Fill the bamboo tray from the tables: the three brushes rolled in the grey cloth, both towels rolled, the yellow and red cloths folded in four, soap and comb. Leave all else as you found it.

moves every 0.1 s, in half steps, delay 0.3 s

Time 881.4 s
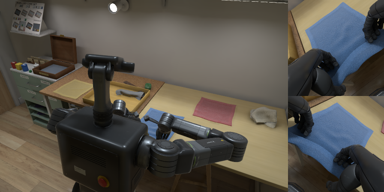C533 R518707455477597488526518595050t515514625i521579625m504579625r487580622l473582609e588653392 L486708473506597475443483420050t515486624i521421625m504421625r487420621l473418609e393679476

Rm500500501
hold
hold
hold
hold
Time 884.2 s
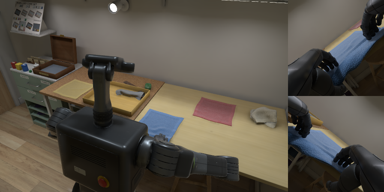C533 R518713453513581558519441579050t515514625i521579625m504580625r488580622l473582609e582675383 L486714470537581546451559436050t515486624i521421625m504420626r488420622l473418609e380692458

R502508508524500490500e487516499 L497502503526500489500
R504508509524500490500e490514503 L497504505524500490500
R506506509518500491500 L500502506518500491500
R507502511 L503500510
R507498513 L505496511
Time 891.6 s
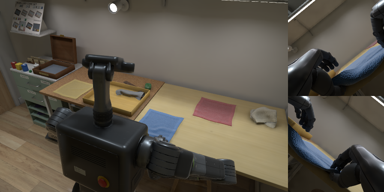C533 R520710455521564574511423563003t515536624i521554626m503554625r487548621l472550610e580678382 L487705474548555568462583460050t515486624i521421625m504421626r488420622l473418609e378693456

R504486507486500508500 L501488502510500497500
R504486507485500506500r500499500l501499500 L501490504510500497500
R504484509485500506500 L503488503509500496500
R504486509486500508500 L502490501509500496500
R503490505489500505500 L500490500507500496500
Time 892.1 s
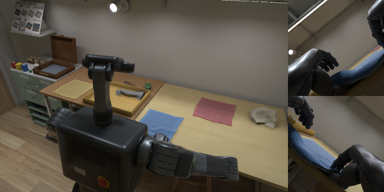C533 R520708456517572567515431571004t515535625i521554625m504554626r487548622l472550610e583674384 L487703474550549572464587466050t515486624i521421625m504421626r488420622l473418609e379693456

R501494502
Ri500498500 L500498500
hold
hold
Ri500498499m500498499
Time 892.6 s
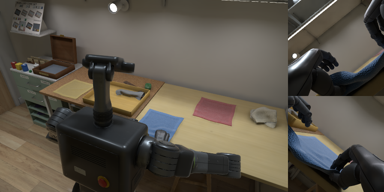C533 R521706458513580559518439578004t515535625i521554625m504554626r487547622l473549610e584670385 L487700475551543575467590471050t515486624i521421625m504421626r488420622l473418609e379693456

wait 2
R500496500493500504500m500498500 L499496496498500501500
R501492504484500508500 L497494495496500501500
R503488505480500509500 L496492493495500503500
R502488506480500509500 L496492493493500504500
R501488504482500509500e507472513 L496492493493500504500
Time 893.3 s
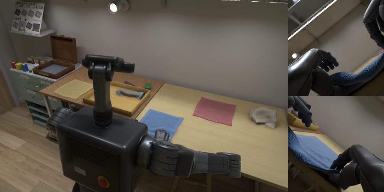C533 R521705458512581557519442579004t515534625i521554626m504553626r487547622l473549610e584670385 L487700475551543574467590470050t515486624i521421625m504421626r488420622l473418609e379693456

R502490506480500509500 L496492493494500502500
R503490505478500510500 L499492498494500502500
R504492507478500510500 L502490501495500503500
R504490507478500510500 L503488505493500504500
R504490507478500510500 L503488505493500504500
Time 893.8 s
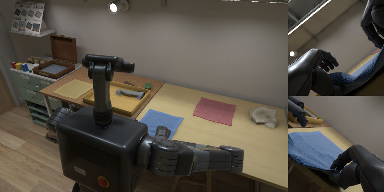C533 R521704459505591542523459588004t515534625i521553625m504553626r487547622l473549610e587664387 L486699473550549572465587466050t515486624i521421625m504421626r488420622l473418609e378692456

R504490507476500510500 L502488508492500502500
R504490507476500510500 L503488505494500502500
R504492507478500510500e505468511 L502488506495500503500
R504492507478500510500 L503490505495500503500
R504492507478500510500 L504490507495500503500
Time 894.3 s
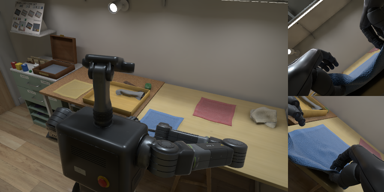C533 R522702460495598521526481595004t515534625i521553625m504553626r487547622l473549610e588656390 L487696475548555569462583460050t515486624i521421625m504421626r488420622l473418609e379692457

R502492508480500511500 L504494509494500502500
R504494507482500509500 L504494509494500502500
R504496509482500509500 L504496509494500502500
R504496509480500509500 L504494507e506492515
R504496509480500509500 L504496507497500503500e506492515
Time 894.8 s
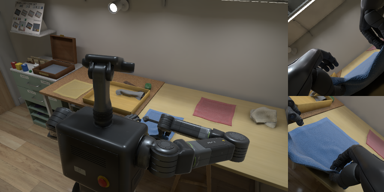C533 R522701461487599505527499596004t515534625i521553625m504552626r487547622l473549610e589651392 L488695476547559566460581457050t515486624i521421625m504421626r488420622l473418609e380691459

R504496507482500509500 L504496507495500503500
R504496507482500509500 L504494507
hold
L500498500
hold
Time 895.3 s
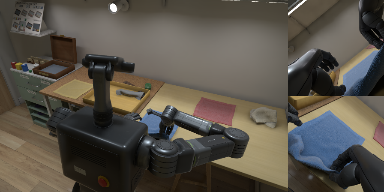C533 R523700463479597489526517595003t515534625i521553625m504552626r487547622l473549610e589648394 L489695479545562564458578453050t515486624i521421625m504421626r488420622l473418609e381689461

hold
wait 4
L497500490498500501500t500505500i500495500m500495499r500495500l500497500
L495504483496500501500
L496508476496500501500m500496500l500497500
R499498496 L496508476496500501500l500497500
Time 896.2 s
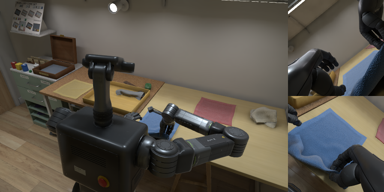C533 R524700463478596486526520594003t515534625i521553625m504552626r487547622l473549610e589648395 L489694479545563563458578453050t515486624i521421625m504421626r488420622l473418609e382689462

L496508476l500498500
L494508479499500502500
L496516486497500503500
L500524494
L502530499494500502500
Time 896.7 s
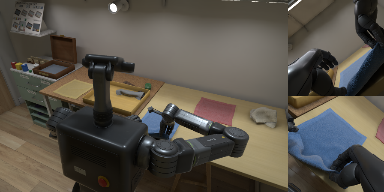C533 R524700463478596486526520594003t515534625i521553625m504552626r487547622l473549610e589648395 L488697474545565561458576451060t515491624i521416625m504416625r488416622l472413609e382691459

L502532499
L500530500494500502500e500500500
L500530500
L500528500497500503500
L502530499497500503500
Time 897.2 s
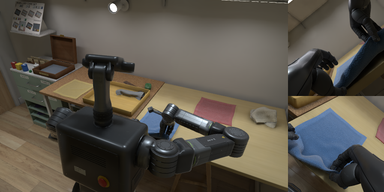C533 R524700463478596486526520594003t515534625i521553625m504552626r487547622l473549610e589648395 L488704473544568559456573448060t515491624i521416625m504416625r488416622l472413609e381693457

L502524499496500501500
L502518499496500501500
L502514499
L502516499
L500516500498500501500
